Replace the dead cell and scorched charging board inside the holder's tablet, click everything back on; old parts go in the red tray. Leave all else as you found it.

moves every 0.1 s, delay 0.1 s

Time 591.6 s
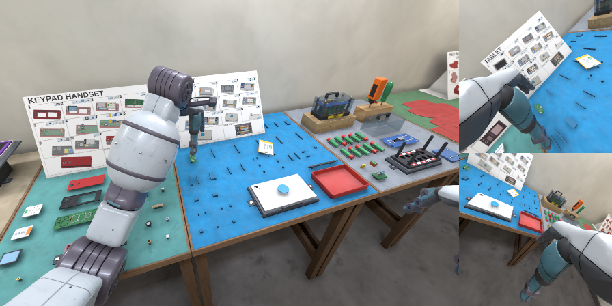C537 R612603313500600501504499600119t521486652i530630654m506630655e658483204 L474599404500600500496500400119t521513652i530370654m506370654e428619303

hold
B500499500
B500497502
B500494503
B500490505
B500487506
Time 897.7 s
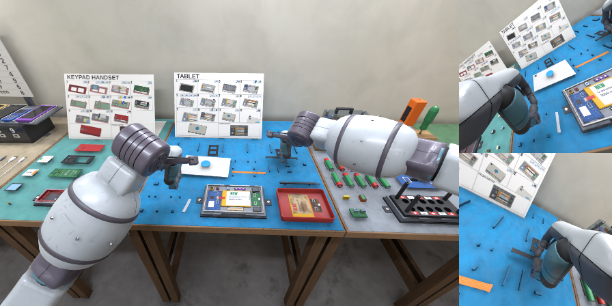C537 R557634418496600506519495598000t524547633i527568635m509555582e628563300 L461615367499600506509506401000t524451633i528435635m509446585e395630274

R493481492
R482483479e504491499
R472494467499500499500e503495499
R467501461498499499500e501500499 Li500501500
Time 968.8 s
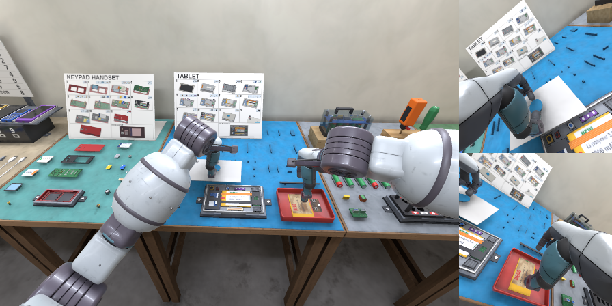C537 R558615364501600505513495599049t521511653i522605654m509554593e653553274 L490625391499600506493506400016t525468634i526418636m509445583e417628290

L526500459499499501500i501507497
L525500461499499500500t500495498i501508497m500500497
L520501468499499500500
L515503477
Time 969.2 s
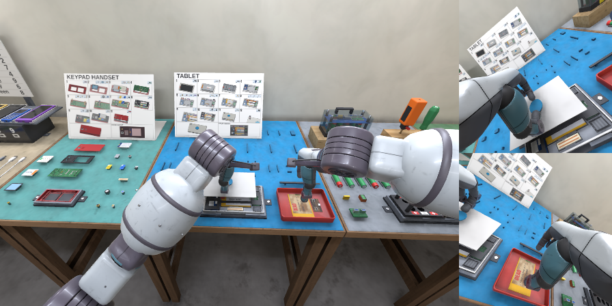C537 R558615364501600505513495599049t521511653i522605654m509554593e653553274 L501625372499600506494506400016t525468634i526418636m509445580e423635284

L509505487m500499499
L504508493t499497498i501506498
L501511497t499498498i501504498m500500501
L500512499499499500500m500501503
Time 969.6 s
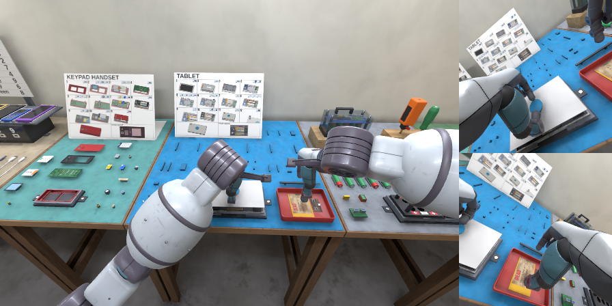C537 R558615364501600505513495599049t521511653i522605654m509554593e653553274 L504627367499600505495505400017t525468634i526418636m509444579e424636283

Li501505498m500501504
L500502501500500500500
L500500501
hold
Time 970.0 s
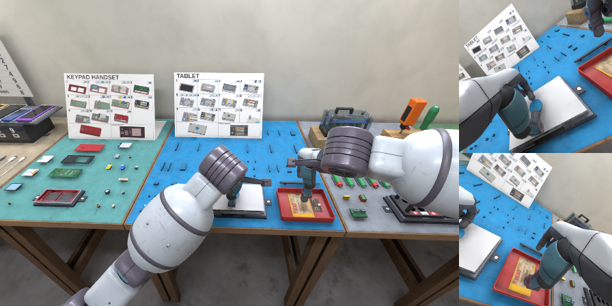C537 R558615364501600505513495599049t521511653i522605654m509554593e653553274 L505630367499600505495504400016t524468633i526417636m509445582e424637281

Lt500498499
L500500499501500500500
L501500499501499501500
L501500499502499501500m500500499
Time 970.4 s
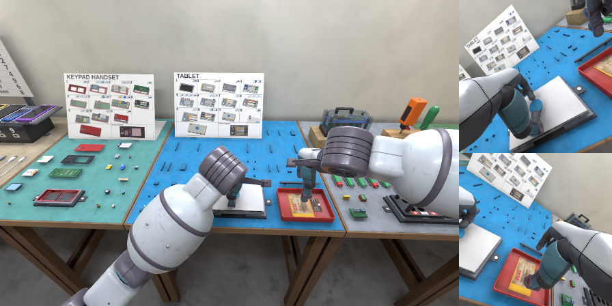C537 R558615364501600505513495599049t521511653i522605654m509554593e653553274 L505630367498600506496505400016t524468634i526418636m509445583e424638281

L501500500502499501500
L500502500i501506498
L500504500m500500499
L500505500t500497498i501506497
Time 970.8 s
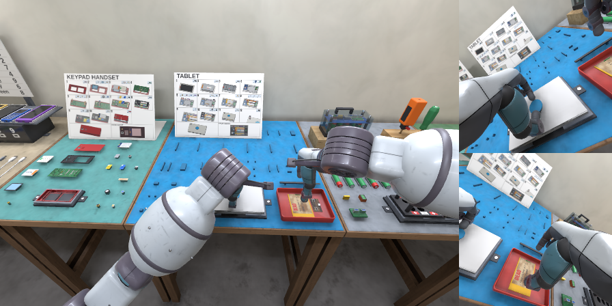C537 R558615364501600505513495599049t521511653i522605654m509554593e653553274 L505630367497600507497507400016t524468634i526418636m509445582e424638281

L500506500m500500498
L500509500t500496498m500499498e496500498
L500511500i501507498
L500512501t500496499i501508498
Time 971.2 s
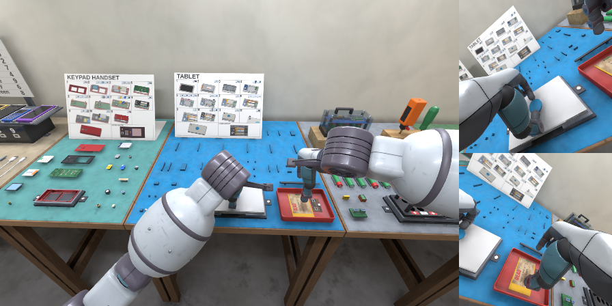C537 R558615364501600505513495599049t521511653i522605654m509554593e653554274 L505631367498600508497508400016t524468633i526417635m509444580e423638281

L500514501t500495499m500500499
L500516501499500501500t500498500i501506499
L500518501m500501502
L500518501
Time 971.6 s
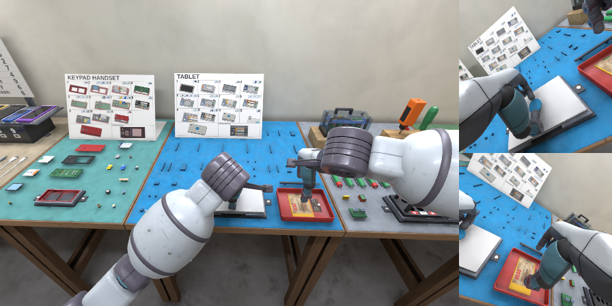C537 R558615364501600505513495599049t521511653i522605654m509554593e653554275 L505632367498600509497509400016t524467632i526416635m509444579e423638281

L500516501m500501504
L500512502
L500507502
L500503502
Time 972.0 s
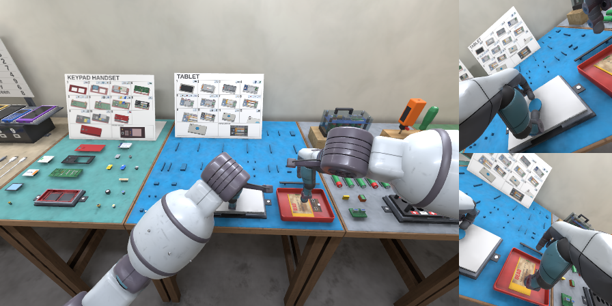C537 R558615364501600505513495599049t521511653i522605654m509554593e653554274 L505632367498600508497508400016t524468632i526417635m509445583e423638280

L500501501
hold
Lm500500501
hold
Lt500497499
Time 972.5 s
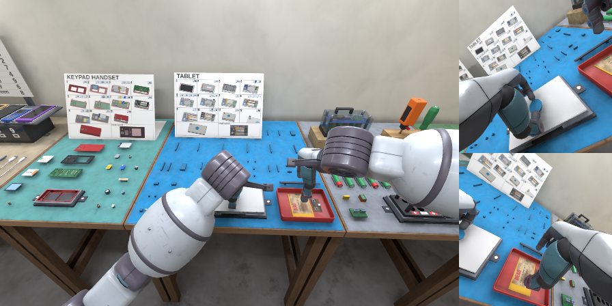C537 R558615364501600505513495599049t521511653i522605654m509554593e653553274 L505631367497600507497507400016t524468633i526418636m509445584e423638281

hold
L500501501
Lt500498499i500504499
Lt500499500i500501500
Lt500501500i500499500
hold
Lt500501500i500498500
Lt500502500i500498500
L500500500t500504500i500496500
Lt500507501i499494499m500500503
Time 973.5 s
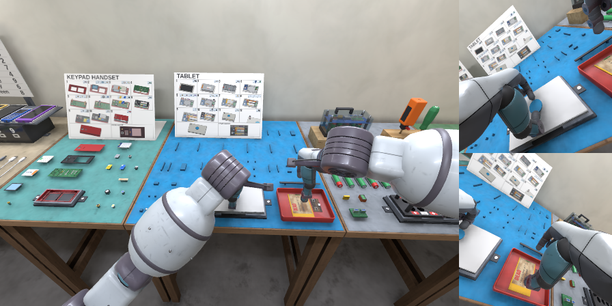C537 R558615364501600505513495599049t521511653i522605654m509554593e653553274 L505631367497600507497507400020t524471633i526415636m509445584e423638281

L500500500t500504500m500500506
Lt500501500m500500507
L500498500m500500505
L499488500m500500503
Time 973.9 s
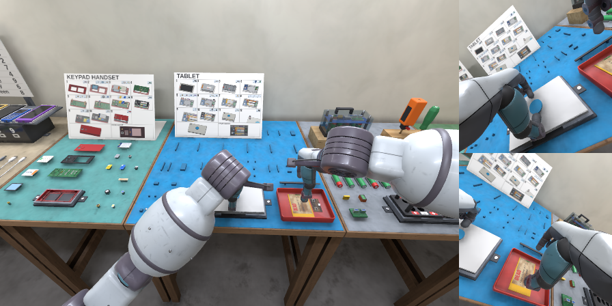C537 R558615364501600505513495599049t521511653i522605654m509554593e653553274 L505631367497600507497507400026t524474633i525410635m508446591e423638281

L496478500t500501500i500498500m500500502
L486476500t499505504i499495504
L474480500t497508510i498492510e482492504
L461484500499500499500t496510515i497494514e472493498
